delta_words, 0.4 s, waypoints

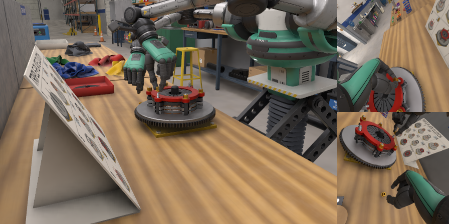R -112 276 1081, 0 100 -1, -14 0 -99, 11, tips 15 28 124, 15 66 126, 7 43 74, -10 41 66, -21 39 60. L -31 204 830, 0 100 1, -71 -1 71, 1, tips 15 -35 124, 16 -58 125, 7 -45 62, -11 -43 56, -22 -42 50. Base. Camera 342, 0 32 95, 100 1 0

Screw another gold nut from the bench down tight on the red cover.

R right 0 close 1t500500500i500500500m500500500r500500499l501500499 L left 2 down 4 near 1 cw 3 close 1t501486495i503514495r500500500l500500500 B500500500
